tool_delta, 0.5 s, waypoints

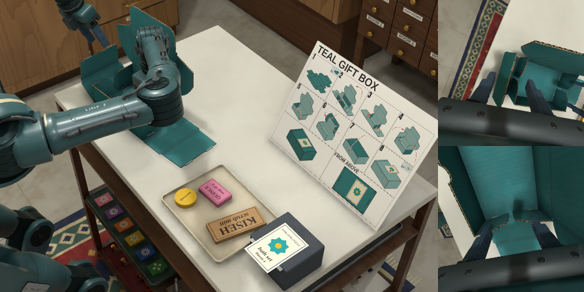R -172 1027 1202, 0 100 1, 71 -1 70, 71. L -352 954 1398, 35 93 8, 73 -22 -65, 56. Base. Camera 1108, -1 70 71, 100 1 0

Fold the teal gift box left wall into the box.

R499500513501499500501 L497453535452531485516 B500500500
